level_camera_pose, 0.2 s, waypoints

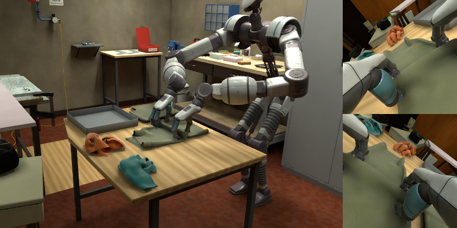R -37 630 1754, 0 100 0, -79 0 -61, 27, tips 23 41 150, 30 86 153, 6 91 153. L 73 631 1594, -1 100 0, 85 1 53, 27, tips 23 -41 150, 30 -86 153, 6 -91 153. Base. Camera 1372, 1 31 95, 100 -3 0
R491658688500600500421500439027t500500500i500500500m500500500 L518658649499600500585501553027t500500500i500500500m500500500 B500500500

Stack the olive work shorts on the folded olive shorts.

R491658688500600500421500439051t499481503i500511501m500506501 L519658648499600500585501553051t498520503i500489502m500494501
